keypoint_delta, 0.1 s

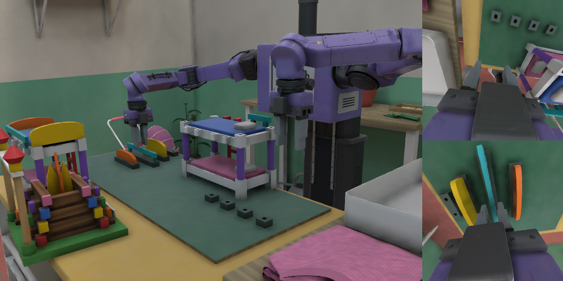R -272 359 1429, 0 100 0, -79 0 -61, 23. L 183 249 939, 0 100 0, -62 0 78, 50. Base. Camera 440, -1 25 97, 100 3 0

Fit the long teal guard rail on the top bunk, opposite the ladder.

R501524500500500500500500499 L500500500500500500500500500 B500500500
